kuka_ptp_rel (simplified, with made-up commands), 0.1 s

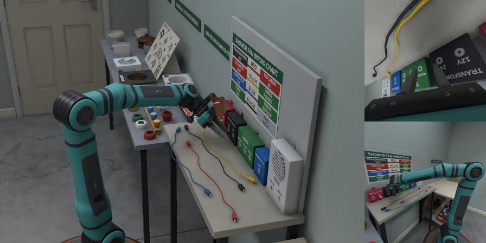R joints -36 -11 117 -51 60 86, 593 203 71, 66 -35 -66, 47 88 0, 41. Camera 137 -1502 1019, 14 88 -46, 99 -16 0

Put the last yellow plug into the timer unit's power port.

PTP_REL {A1 2.15, A2 -0.04, A3 0.03, A4 0.10, A5 1.25, A6 1.24}
GRIP(42.3)
